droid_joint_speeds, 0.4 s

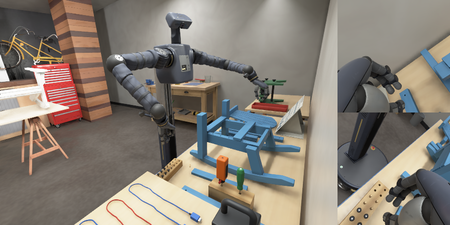R joints 50 89 -96 100 119 -55 -116, 254 -440 239, -2 -10 -99, -26 96 -9, 16, tips 15 31 125, 24 62 125, 6 63 126, -10 40 66, -21 39 59. L joints 61 56 -75 103 43 -60 54, 582 263 357, 0 0 -100, -100 2 0, 17, tips 15 -31 124, 24 -62 125, 6 -63 125, -10 -40 66, -21 -39 60. Torso joints 880. Base. Camera 817 -1048 664, -62 73 -30, 77 63 -7

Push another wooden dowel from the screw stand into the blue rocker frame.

[-0.23, -0.47, -0.10, -0.27, -0.12, 0.06, -0.47, 0.83, 0.000, 0.000, 0.000, 0.000, 0.000, 0.000, 0.000, 0.000, 0.000, 0.000, 0.000, 0.000, 0.000, 0.000, 0.000, 0.00, 0.00, 0.00, 0.00, 0.00, 0.00, 0.00, 0.82, 0.000, 0.000, 0.000, 0.000, 0.000, 0.000, 0.000, 0.000, 0.000, 0.000, 0.000, 0.000, 0.000, 0.000, 0.000, 0.000, 0.000, 0.000, 0.000]
